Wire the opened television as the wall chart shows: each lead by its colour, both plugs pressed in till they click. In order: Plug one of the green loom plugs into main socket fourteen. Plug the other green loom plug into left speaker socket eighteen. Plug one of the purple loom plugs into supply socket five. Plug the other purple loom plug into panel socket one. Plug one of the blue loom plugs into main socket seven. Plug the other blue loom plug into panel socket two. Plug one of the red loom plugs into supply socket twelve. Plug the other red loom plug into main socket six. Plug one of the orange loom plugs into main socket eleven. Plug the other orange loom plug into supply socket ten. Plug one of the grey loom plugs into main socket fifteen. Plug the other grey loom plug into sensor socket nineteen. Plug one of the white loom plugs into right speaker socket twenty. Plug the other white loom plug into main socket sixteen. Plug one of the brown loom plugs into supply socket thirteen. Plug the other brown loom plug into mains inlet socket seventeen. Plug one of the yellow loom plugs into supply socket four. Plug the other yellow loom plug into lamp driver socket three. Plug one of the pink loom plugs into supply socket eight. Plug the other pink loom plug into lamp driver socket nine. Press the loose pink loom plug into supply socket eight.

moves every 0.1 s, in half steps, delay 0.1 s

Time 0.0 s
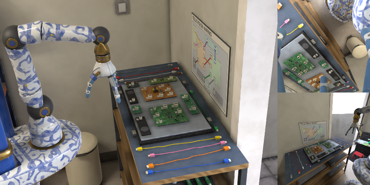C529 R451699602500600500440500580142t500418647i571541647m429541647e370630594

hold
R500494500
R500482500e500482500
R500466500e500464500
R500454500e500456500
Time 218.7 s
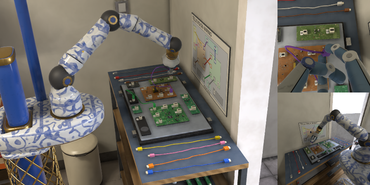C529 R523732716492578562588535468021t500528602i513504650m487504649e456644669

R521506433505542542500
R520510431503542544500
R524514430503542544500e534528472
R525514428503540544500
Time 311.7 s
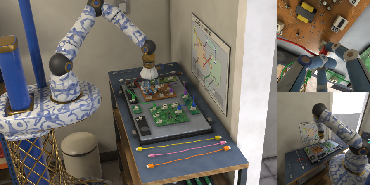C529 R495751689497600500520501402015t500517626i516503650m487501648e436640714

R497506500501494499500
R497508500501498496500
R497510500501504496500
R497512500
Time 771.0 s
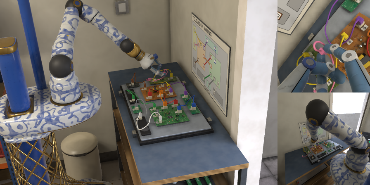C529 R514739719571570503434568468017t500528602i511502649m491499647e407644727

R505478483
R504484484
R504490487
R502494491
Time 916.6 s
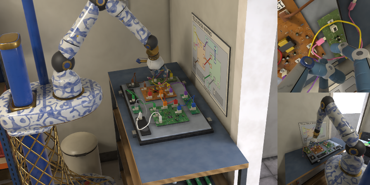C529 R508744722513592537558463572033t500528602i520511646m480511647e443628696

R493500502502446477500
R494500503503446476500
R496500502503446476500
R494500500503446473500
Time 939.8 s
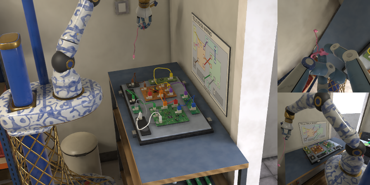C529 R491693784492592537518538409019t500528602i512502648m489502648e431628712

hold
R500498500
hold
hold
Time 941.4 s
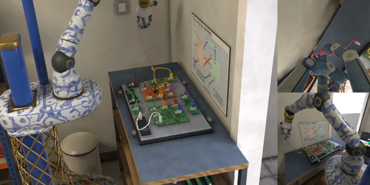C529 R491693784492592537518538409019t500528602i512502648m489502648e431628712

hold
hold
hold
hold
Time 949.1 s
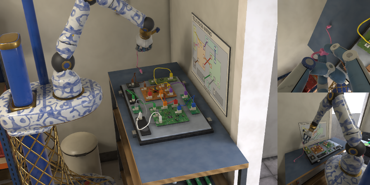C529 R489713746487577562510564424019t500528603i512502648m489502648e431619690

hold
hold
hold
hold
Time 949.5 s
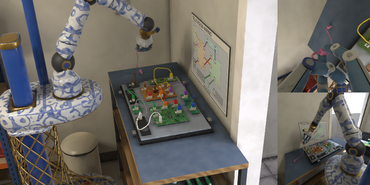C529 R489713746487577562510564424019t500528602i512502648m489502648e431619690

hold
hold
hold
R501504496503500500500
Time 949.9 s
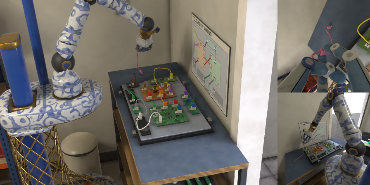C529 R489713746487577562510564424019t500528602i512502648m489502648e431619690

R502508491
R505514486506500500500
R508524480508498500500
R510532474511496500500
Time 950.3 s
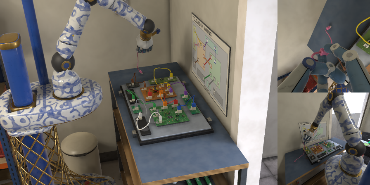C529 R489715744487575564510566425019t500528602i512502648m489502648e433620689

R513540471511496500500
R514546470513498501500
R514552470513498501500
R513554474511498500500
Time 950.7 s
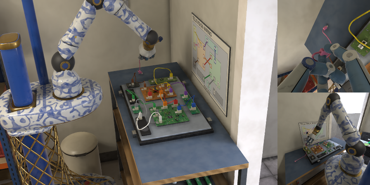C529 R492725738485568571512573433019t500528602i512502648m489502648e445626686

R510556477511500500500
R509552481510500501500e542538495
R508546486507500501500
R505538491504500501500
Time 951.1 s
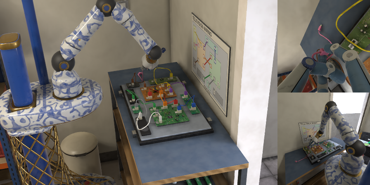C529 R495737733484562577512578439019t500528603i512502648m489502648e454635685

R505530491503500500500
R505520494503502500500
R503512497
R500506500500500500500
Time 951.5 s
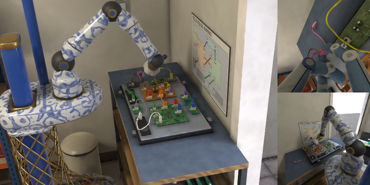C529 R496742732484560578511580441019t500528602i512502648m489502648e458638684

hold
hold
R499498499
hold
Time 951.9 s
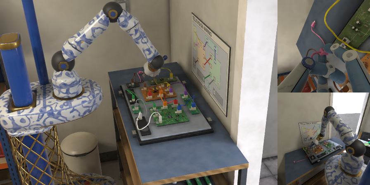C529 R496743732484560578511580441019t500528602i512502648m489502648e458639684

R504500501
R517504505
R527506509
R536510511
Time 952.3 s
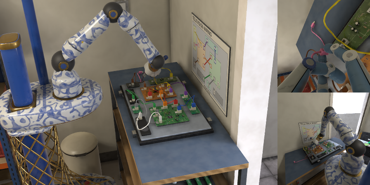C529 R497743732484560578511580441019t500528602i512502648m489502648e459640684

R537514510
R526518507
R513520504
R501518501
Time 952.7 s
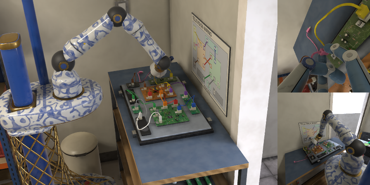C529 R505746734484560578511580441019t500528602i512502648m489502648e463646685

R493510499
R489506498
R487502496
R484500496
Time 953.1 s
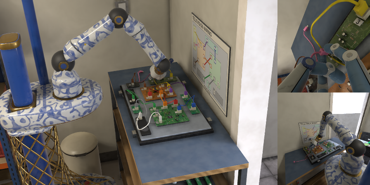C529 R504749734484560578511580441019t500528603i512502648m489502648e464647685

R484500496
R487502496
R489502498
R489496498
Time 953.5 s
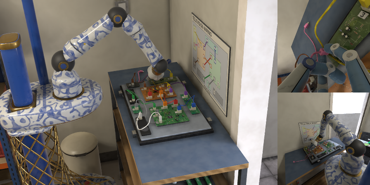C529 R501750734485560578511580441019t500528602i512502648m489502648e463645684

R490486496
R488478495
R487472493
R487474493
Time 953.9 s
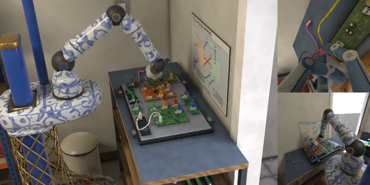C529 R498747733485560578511580441019t500528602i512502648m489502648e461642684

R488480495
R494490497
hold
hold
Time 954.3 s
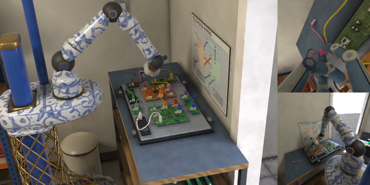C529 R496743732485560578511580441019t500528602i512502648m489502648e458639683

hold
hold
R508502500500502503500
R520506499503504506500
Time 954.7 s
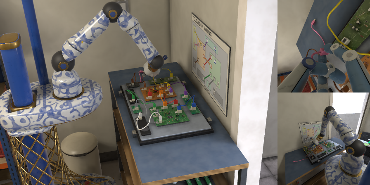C529 R496743732484560578511580441019t500528602i512502648m489502648e458639683

R534510499503508508500
R543514501503510511500
R536516503503508511500
R521518503503506508500
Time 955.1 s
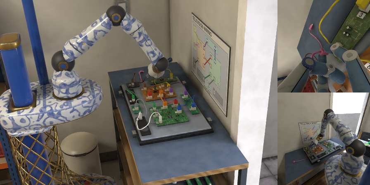C529 R503745732484558580503581442019t500528603i512502648m489502648e462644683

R507512504
R499508504
R497504503500502500500
hold
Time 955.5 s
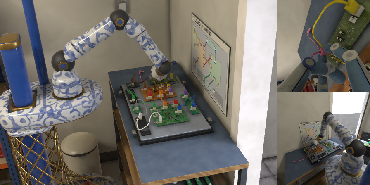C529 R505748733484556581498582443019t500528602i512502648m489502648e465648683

hold
R499500501
R497504503
R496506504
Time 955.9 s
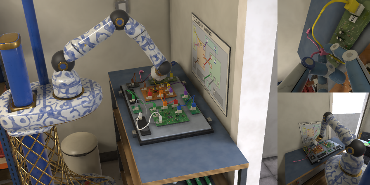C529 R505749733485556582498582443019t500528602i512502648m489502648e465649683

R494504503
R496504502
R496504502
R499504501
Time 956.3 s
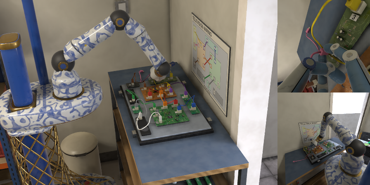C529 R504749734485556582498582443019t500528602i512502648m489502648e465649683

R500504500
R500506500
hold
hold
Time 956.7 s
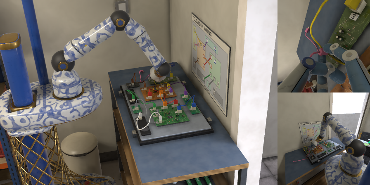C529 R504750734485556582498582443019t500528602i512500648m489501648e466649683

hold
R499502501499500499500
R499502501491500498500e491490519
R500500503481498497500
